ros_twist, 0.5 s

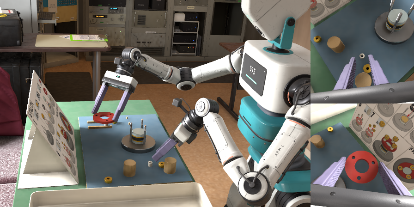R 645 -144 142, 40 48 -78, 77 -64 0, 89. L 458 28 66, 52 -27 -81, -46 -89 0, 35. Base. Camera 690 1236 766, -16 -91 -38, -99 14 7

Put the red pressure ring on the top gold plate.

right_twist: {linear: {x: -0.205, y: -0.079, z: 0.010}, angular: {x: 0.01, y: 0.00, z: 0.49}}
right_gripper: {position: 0.079}
left_twist: {linear: {x: 0.000, y: 0.000, z: 0.000}, angular: {x: 0.00, y: 0.00, z: 0.00}}
left_gripper: {position: 0.035}
cmd_vel: {linear: {x: 0.000, y: 0.000}, angular: {z: 0.000}}
